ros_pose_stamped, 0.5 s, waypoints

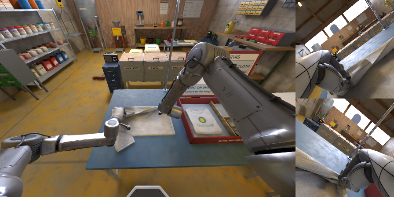R 706 -146 37, 38 1 -93, 93 2 38, 0, tips 17 43 135, 25 54 136, 4 52 135, -11 51 132. L 620 184 39, 47 1 -88, -88 -2 -47, 0, tips 17 -42 134, 26 -55 136, 3 -51 135, -11 -49 131. Base. Head 0 42. Camera 140 1 648, 74 0 -67, 0 -100 0
right_pose: {position: {x: 0.7065, y: -0.1455, z: 0.0365}, orientation: {x: 0.688, y: 0.700, z: 0.136, w: 0.134}}
right_gripper: {position: 0.0000}
right_thumb: {thumb_x: 0.0173, thumb_y: 0.0434, thumb_z: 0.1347}
right_index: {index_x: 0.0252, index_y: 0.0541, index_z: 0.1357}
right_middle: {middle_x: 0.0041, middle_y: 0.0515, middle_z: 0.1353}
right_ring: {ring_x: -0.0111, ring_y: 0.0510, ring_z: 0.1315}
left_pose: {position: {x: 0.6199, y: 0.1838, z: 0.0386}, orientation: {x: -0.693, y: 0.679, z: -0.170, w: 0.172}}
left_gripper: {position: 0.0000}
left_thumb: {thumb_x: 0.0172, thumb_y: -0.0423, thumb_z: 0.1345}
left_index: {index_x: 0.0262, index_y: -0.0549, index_z: 0.1360}
left_middle: {middle_x: 0.0026, middle_y: -0.0511, middle_z: 0.1348}
left_ring: {ring_x: -0.0112, ring_y: -0.0494, ring_z: 0.1308}
base: {forward: 0.0000, left: 0.0000, turn_left: 0.000}
head: {pan: -0.002, tilt: 0.733}

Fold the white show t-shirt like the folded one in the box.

right_pose: {position: {x: 0.7064, y: -0.1457, z: 0.0364}, orientation: {x: 0.688, y: 0.700, z: 0.136, w: 0.134}}
right_gripper: {position: 0.0275}
right_thumb: {thumb_x: 0.0146, thumb_y: 0.0272, thumb_z: 0.1341}
right_index: {index_x: 0.0250, index_y: 0.0734, index_z: 0.1350}
right_middle: {middle_x: 0.0065, middle_y: 0.0729, middle_z: 0.1353}
right_ring: {ring_x: -0.0111, ring_y: 0.0697, ring_z: 0.1315}
left_gripper: {position: 0.0296}
left_thumb: {thumb_x: 0.0144, thumb_y: -0.0265, thumb_z: 0.1338}
left_index: {index_x: 0.0256, index_y: -0.0749, index_z: 0.1354}
left_middle: {middle_x: 0.0071, middle_y: -0.0737, middle_z: 0.1347}
left_ring: {ring_x: -0.0112, ring_y: -0.0715, ring_z: 0.1310}
base: {forward: 0.0000, left: 0.0001, turn_left: 0.000}
